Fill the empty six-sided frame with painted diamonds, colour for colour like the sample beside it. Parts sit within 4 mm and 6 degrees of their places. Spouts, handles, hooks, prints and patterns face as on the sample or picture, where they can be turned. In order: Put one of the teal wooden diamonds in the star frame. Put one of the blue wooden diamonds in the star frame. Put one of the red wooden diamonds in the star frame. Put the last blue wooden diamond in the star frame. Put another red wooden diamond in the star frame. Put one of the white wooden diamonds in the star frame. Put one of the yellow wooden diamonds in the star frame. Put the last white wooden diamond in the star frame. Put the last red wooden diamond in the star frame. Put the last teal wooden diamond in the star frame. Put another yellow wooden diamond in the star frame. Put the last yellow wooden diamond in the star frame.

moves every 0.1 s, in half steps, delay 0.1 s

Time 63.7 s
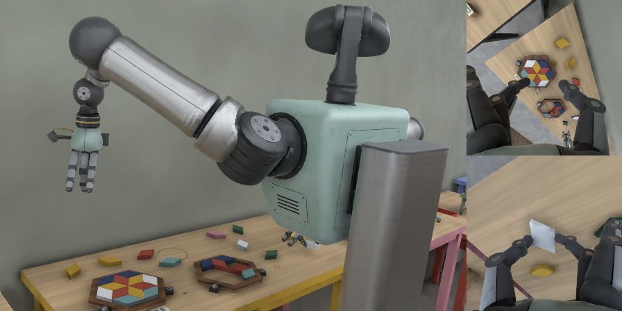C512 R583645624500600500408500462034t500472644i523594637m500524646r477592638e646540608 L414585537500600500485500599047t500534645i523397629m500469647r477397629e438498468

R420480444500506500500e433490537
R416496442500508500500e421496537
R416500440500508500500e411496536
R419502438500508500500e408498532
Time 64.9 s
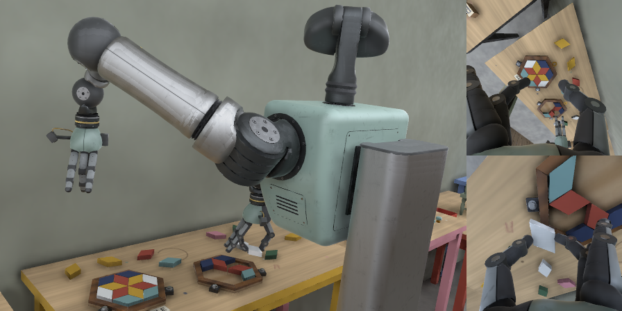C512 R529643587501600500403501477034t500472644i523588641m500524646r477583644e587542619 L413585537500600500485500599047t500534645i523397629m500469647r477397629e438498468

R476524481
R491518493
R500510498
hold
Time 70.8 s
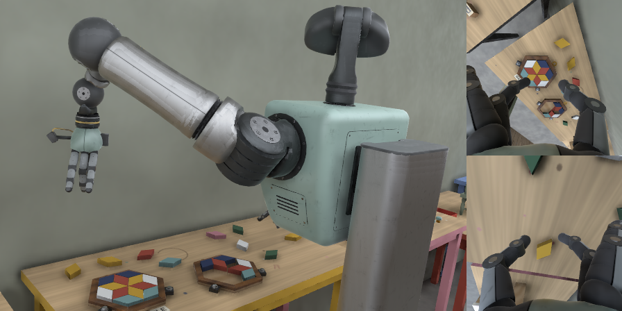C512 R568643649500600500415500552046t500467644i523600631m500531646r477603629e627540617 L413585537500600500485500599047t500534645i523397629m500469647r477397629e438498468

R545516566500518500500
R529524544502510500500
R516528520502504500500
R505520507
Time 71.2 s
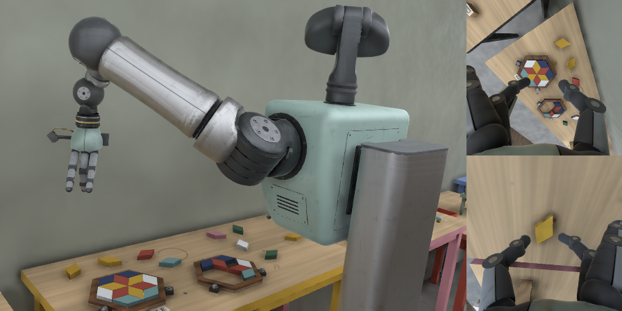C512 R575648659500600499420500559046t500467644i523600631m500531646r477602630e626542617 L413585538500600500485500599047t500534645i523397629m500469647r477397629e438498468

R502510500
hold
hold
hold
hold
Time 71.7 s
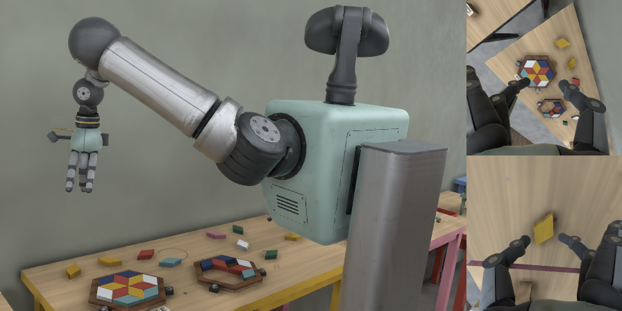C512 R576649660500600500420500559046t500467644i523600631m500531646r477602630e626542617 L413585537500600500485500599047t500534645i523397629m500469647r477397629e438498468

R498500496
hold
R498498498
hold
hold
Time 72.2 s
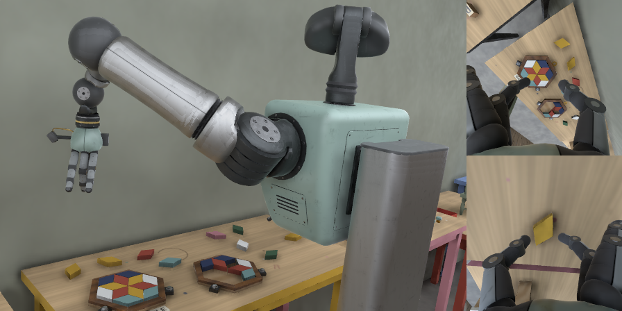C512 R575649660500600500420500559046t500467644i523600631m500531646r477602630e626542617 L413585537500600500485500599047t500534645i523397629m500469647r477397629e438498468

hold
R502516496t500501500i500502498m500498500
R502530498t500504500i500500499m500493499r500498501
R502532498t500502500i500502498m500497500r500500499
R502524498t500504500m500495500r500501499
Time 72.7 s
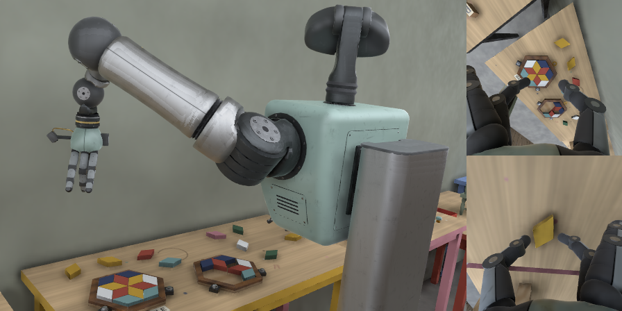C512 R576653660500600500420500559041t500469644i523599633m500528646r477601631e624545618 L413585537500600500485500599047t500534645i523397629m500469647r477397629e438498468

R500512498t500504500
hold
Rt500501500m500498500
R500498498t500503499i500501499m500492498r500496503
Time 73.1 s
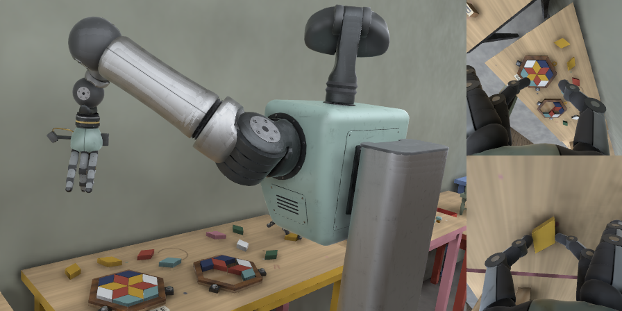C512 R576655660500600500420500559037t500472645i523599632m500526647r477603629e624545618 L413585537500600500485500599047t500534645i523397629m500469647r477397629e438498468

R500482498t500505499i500497502m500490497r500494505
R497462494500498500500i500494505r500494505
R483448476500494500500t500507499i500494504m500491498r500494505
R469444454500490500500i500496503r500494505
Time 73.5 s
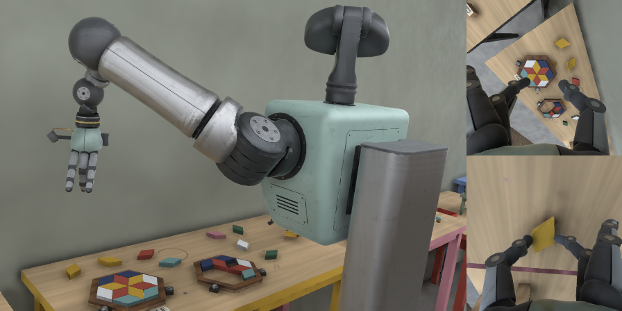C512 R574648658500600500418500558034t500472645i523592638m500524646r477596634e626542617 L413585538500600500485500599047t500534645i523397629m500469647r477397629e438498468

R453460434500484498500i500497502r500493505e494476501
R442482423500480498500t500506499i500495503m500493499r500493504
R435494418500476500500t500498501i500508493m500507502r500509493
R447500432500480500500i500510492
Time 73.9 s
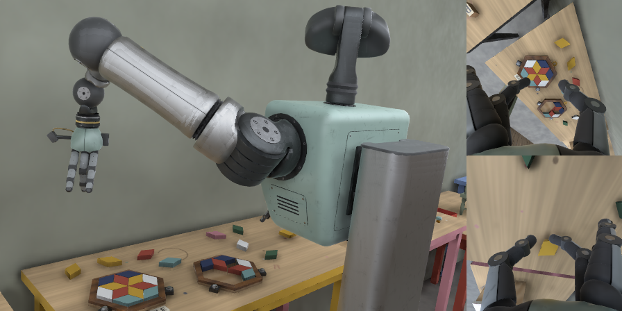C512 R562642642500600500411500545021t500478644i523589640m500516645r477591638e624540618 L413585537500600500485500599047t500534645i523397629m500469647r477397629e438498468

R476502465500490500500i500511492r500512491
Ri500508494
hold
R502500498500500500500
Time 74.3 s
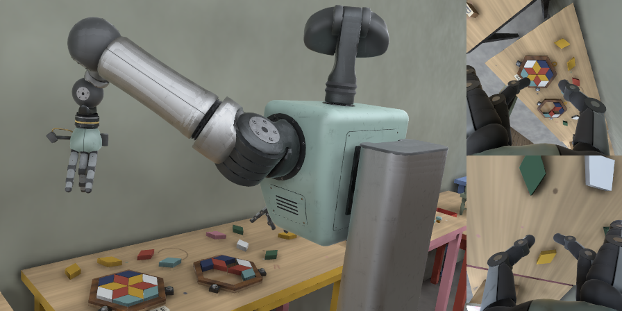C512 R559642638500600500409500541031t500475645i523602630m500523646r477602630e623540618 L413585537500600500485500599047t500534645i523397629m500469647r477397629e438498468

hold
hold
hold
hold
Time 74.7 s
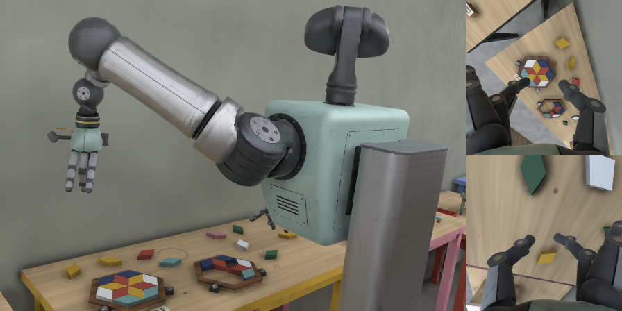C512 R559642638500600500409500541031t500475645i523602630m500524646r477602630e623540618 L413585537500600500485500599047t500534645i523397629m500469647r477397629e438498468

R508502515500506500500t500498500m500502500
R518502532500514502500t500494500m500506500
R525502545500522502500t500492500m500508500
R528502554500530500500m500506500
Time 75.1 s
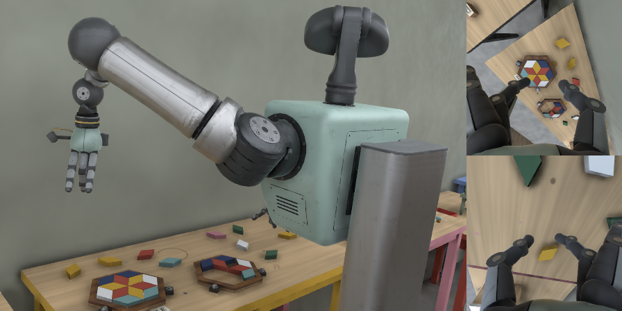C512 R562642645500600500413499550040t500471645i523602630m500528647r477602630e624540618 L413585537500600500485500599047t500534645i523397629m500469647r477397629e438498468

R528502556500534500500
R526504553500532500500
R524510553500532500500
R524518551502530500500
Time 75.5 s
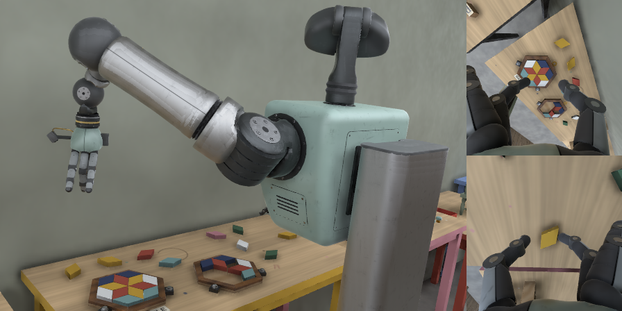C512 R568643657500600500428500570047t500467645i523602630m500531647r477602630e623542618 L413585537500600500485500599047t500534645i523397629m500469647r477397629e438498468

R520526535502520500500
R510528517500510500500
R503522506
R500510500
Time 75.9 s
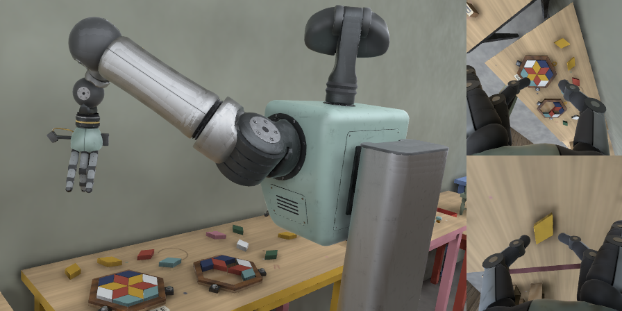C512 R570649663500600500436500577047t500467645i523602630m500531647r477602630e620545619 L413585538500600500485500599047t500534645i523397629m500469647r477397629e438498468

hold
hold
hold
hold
R502516496t500501500m500498500e487498505
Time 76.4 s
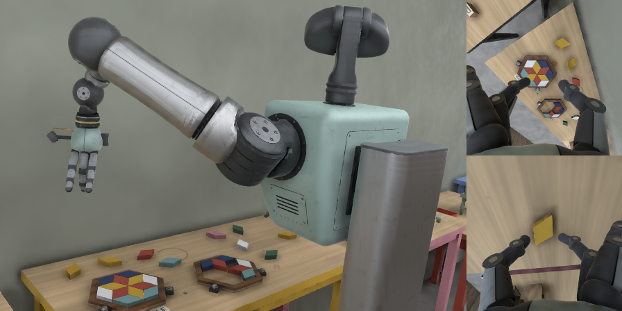C512 R570649663500600500436500577047t500467645i523602630m500531647r477602630e620545619 L413585537500600500485500599047t500534645i523397629m500469647r477397629e438498468

R503530494t500505499i500499501m500493499r500499501e488508503
R500530496t500503500i500500499m500497500r500501499e488512501
R500522496502500500500t500505500m500495500
R500512498t500504500r500501499
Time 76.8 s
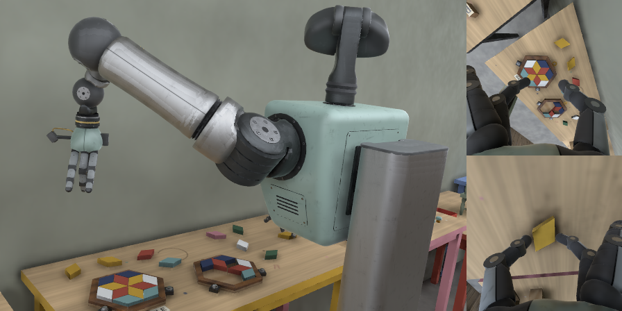C512 R570655662500600500436500577039t500470645i523600632m500527646r477602630e619546619 L413585538500600500485500599047t500534645i523397629m500469647r477397629e438498468

Rt500501500m500500501
Rt500503500i500503497m500495499r500500499
R500496496t500506499i500499500m500490497r500497502
R500480496i500496503r500494505
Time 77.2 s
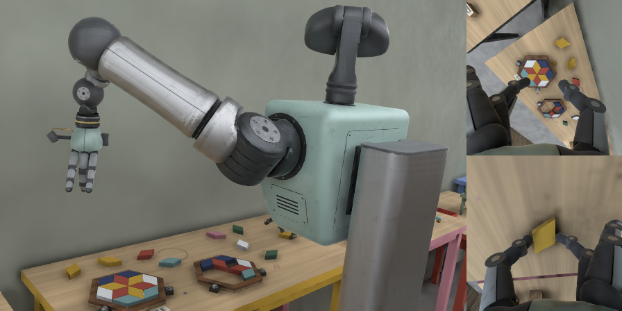C512 R570655662500600500436500577035t500472645i523597634m500525646r477599633e619547619 L413585537500600500485500599047t500534645i523397629m500469647r477397629e438498468

R497460494500498500500t500507499i500495504m500491498r500494505
R483446474500492500500t500507498i500496503r500495504
R468444448500486500500
R452462428500478500500i500498501m500491498r500497502
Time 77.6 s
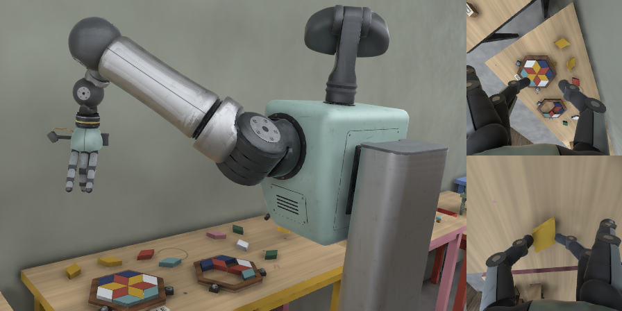C512 R567645657500600501431499573034t500473645i523591639m500525646r477592638e622542618 L413585538500600500485500599047t500534645i523397629m500469647r477397629e438498468

R445482417500472498500e483486504
R442496413500468498500i500498501r500498501e471490509
R440500413498466500500i500496502r500498501e467494506
R443502415498464500500i500495503r500497502
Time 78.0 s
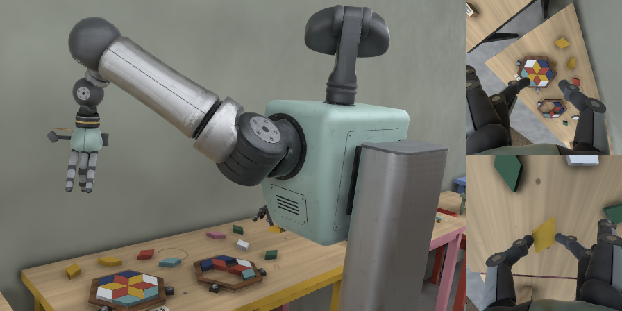C512 R554642639500600501416500555034t500473645i523588641m500525646r477588640e618540619 L413585537500600500485500599047t500534645i523397629m500469647r477397629e438498468

R447502417500464500500i500495503r500496502
R449502422500466500500
R448500424500466500500
R448500424500464500500r500497501
